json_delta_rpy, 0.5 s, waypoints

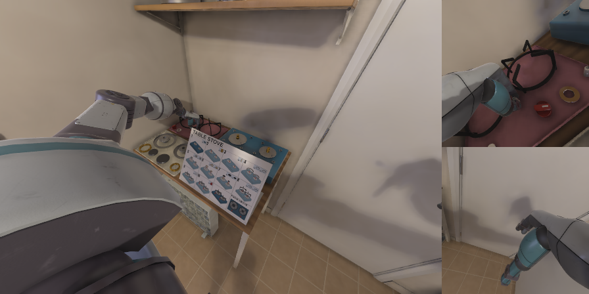R 672 -287 247, 0 0 -100, 100 0 0, 119, tips 21 -14 152, 30 130 154, 6 130 155. L 618 861 30, 0 0 -100, -100 1 0, 0, tips 21 -45 153, 24 -72 155, 9 -54 83. Base. Head 45 42. Camera 98 59 688, 53 53 -67, 71 -71 0

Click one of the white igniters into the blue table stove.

{"right": {"position": {"x": 0.0, "y": -0.1, "z": 0.2}}, "left": {"position": {"x": -25.0, "y": -33.5, "z": 83.6}, "rotation": {"roll": -0.1, "pitch": -0.4, "yaw": -3.3}, "thumb": {"thumb_x": 2.2, "thumb_y": -9.5, "thumb_z": -2.6}, "index": {"index_x": 2.0, "index_y": 9.6, "index_z": -3.0}, "middle": {"middle_x": 0.0, "middle_y": -1.0, "middle_z": -3.4}}, "base": {"forward": 0.1, "left": 0.0, "turn_left": 0.0}}
